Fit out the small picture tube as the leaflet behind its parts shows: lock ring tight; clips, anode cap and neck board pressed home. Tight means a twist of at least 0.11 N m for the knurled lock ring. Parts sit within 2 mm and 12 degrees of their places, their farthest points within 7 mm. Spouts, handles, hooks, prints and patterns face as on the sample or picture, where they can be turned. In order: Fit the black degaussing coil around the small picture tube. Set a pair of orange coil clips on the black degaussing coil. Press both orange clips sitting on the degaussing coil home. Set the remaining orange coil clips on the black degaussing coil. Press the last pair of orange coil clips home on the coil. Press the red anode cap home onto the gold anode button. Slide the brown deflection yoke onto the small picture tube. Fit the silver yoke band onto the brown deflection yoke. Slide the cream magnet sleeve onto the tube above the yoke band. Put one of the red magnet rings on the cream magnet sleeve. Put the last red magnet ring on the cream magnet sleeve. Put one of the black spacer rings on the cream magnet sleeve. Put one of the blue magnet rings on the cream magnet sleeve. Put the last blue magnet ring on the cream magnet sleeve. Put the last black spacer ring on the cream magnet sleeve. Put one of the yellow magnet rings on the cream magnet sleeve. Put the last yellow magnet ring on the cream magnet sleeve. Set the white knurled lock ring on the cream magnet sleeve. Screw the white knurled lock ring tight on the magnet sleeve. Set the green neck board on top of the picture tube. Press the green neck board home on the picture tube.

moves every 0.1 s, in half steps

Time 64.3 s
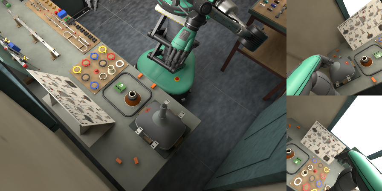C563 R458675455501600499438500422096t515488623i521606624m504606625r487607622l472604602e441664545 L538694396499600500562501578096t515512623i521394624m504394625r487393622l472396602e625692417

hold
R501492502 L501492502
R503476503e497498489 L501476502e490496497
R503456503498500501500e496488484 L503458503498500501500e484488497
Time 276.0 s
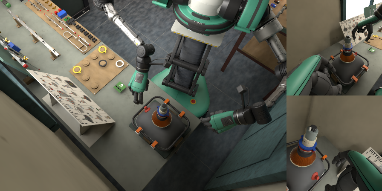C563 R500733368508600496459499409058t515510624i524583625m506584625r490540566l478539559e458672460 L571721334479588542589500545022t515479625i515428625m506457574r490460566l479461560e661702380

R435544579501514498500e473518586
R437546582501514498500e478518591
R437544580501514498500e483516593
R437546580501514498500
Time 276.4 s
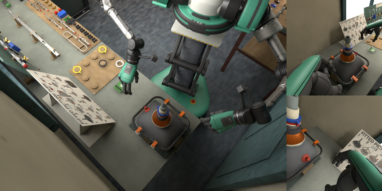C563 R487742384509599495450500414058t515510624i524583625m506584625r490540566l478539559e453676479 L571721334479588542589500545022t515479625i515428625m506457574r490460566l479461560e661702380

R437544580500514500500
R437546582500514500500
R437544580501514498500
R439544580501512498500
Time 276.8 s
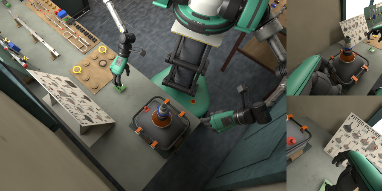C563 R476750399509599493442500418058t515510624i524583625m506584625r490540566l478539559e454680499 L571721334479588542589500545022t515479625i515428625m506457574r490460566l479461560e661702380

R439546580500512500500
R439544582500510500500
R437544582500510500500
R437544582500508500500
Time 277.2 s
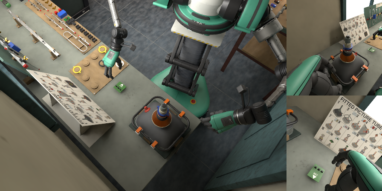C563 R462761418509599492436500424058t515510624i524583625m506584625r490540566l478539559e459681517 L571721334479588542589500545022t515479625i515428625m506457574r490460566l479461560e661702380

R439544582500506500500e534498568
R441542583501506498500e538500563
R441542583
R441542583500504500500
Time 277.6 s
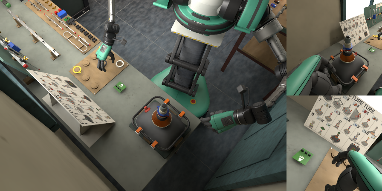C563 R450770435510599492433501426058t515510624i524583625m506584625r490540566l478539559e467680530 L571721334479588542589500545022t515479625i515428625m506457574r490460566l479461560e661702380

R444540578
R451534567
R462526552500502500500
R473518536
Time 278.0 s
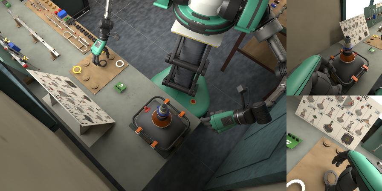C563 R441776447509599492432500426058t515510624i524583625m506584625r490540566l478539559e471678535 L571721334479588542589500545022t515479625i515428625m506457574r490460566l479461560e661702380

R486510521
R495504509
R499500502
hold
hold
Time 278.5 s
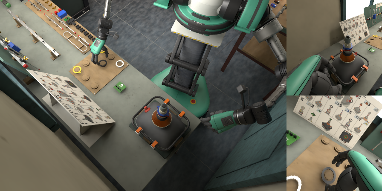C563 R439777450509599492432500427058t515510624i524583625m506584625r490540566l478539559e471677535 L571721334479588542589500545022t515479625i515428625m506457574r490460566l479461560e661702380

R499514498
R497530497
R497536497
R498530499
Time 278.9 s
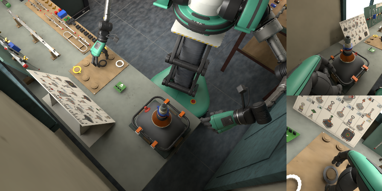C563 R439783449509599492432501427058t515510624i524583625m506584625r490540566l478539559e470680533 L571721334479588542589500545022t515479625i515428625m506457574r490460566l479461560e661702380

R500516500499500502500
hold
R500500500
hold
hold
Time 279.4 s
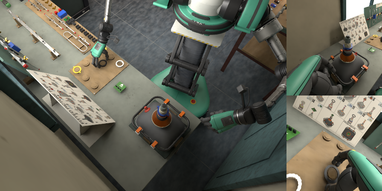C563 R438784449509599492432500427058t515510624i524583625m506584625r490540566l478539559e469681533 L571721334479588542589500545022t515479625i515428625m506457574r490460566l479461560e661702380

Rt500504500i500497500m500497500
Rt500506500i500495500m500495500
Ri500495500m500495500
Rt500505500i500495500m500495500
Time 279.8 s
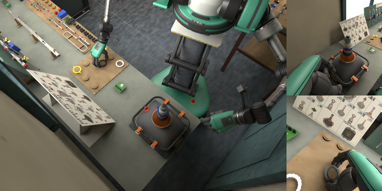C563 R438784449508599492432500427049t515515624i524579625m506579625r490540566l478539559e469681533 L571721334479588542589500545022t515479625i515428625m506457574r490460566l479461560e661702380

Ri500496500m500495500
Rt500501500i499500500m500500499r500500499
R500496500i500501500m500501500l501500499
R502484499r500500498
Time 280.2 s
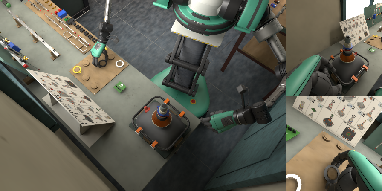C563 R438784449508599492432500427048t515515624i524579625m506579625r490540565l479539559e469681533 L571721334479588542589500545022t515479625i515428625m506457574r490460566l479461560e661702380

R506468493t500502500i500499500m500499500
R521452477l500500499e509490511
R537442457e507500506
R551434440
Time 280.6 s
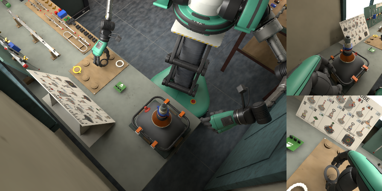C563 R444774443508599492432500427048t515515624i524578625m506578625r490540564l479539558e471680535 L571721334479588542589500545022t515479625i515428625m506457574r490460566l479461560e661702380

R557430433
R562432428
R563434425
R564436423
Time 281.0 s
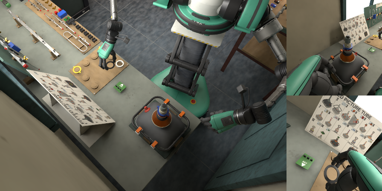C563 R456760428508599492432500427048t515515624i524578625m506578625r490540564l479539558e468680531 L571721334479588542589500545022t515479625i515428625m506457574r490460566l479461560e661702380

R564438423
R564440423
R566440423
R566440423
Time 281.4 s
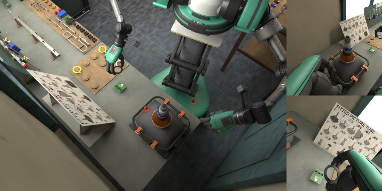C563 R468749414508599492432499427048t515515624i524578625m506578625r490540564l479539558e459681517 L571721334479588542589500545022t515479625i515428625m506457574r490460566l479461560e661702380

R566442423501500498500
R565442421e470480389
R565442421e479474386
R565442421
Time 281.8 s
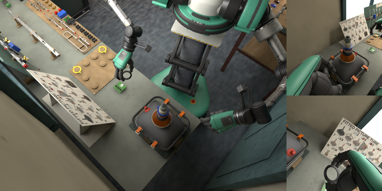C563 R481737398509599492432500427048t515515624i524578625m506578625r490540564l479539558e453677495 L571721334479588542589500545022t515479625i515428625m506457574r490460566l479461560e661702380

R566444423
R566442421
R566442421
R566444421e530468390
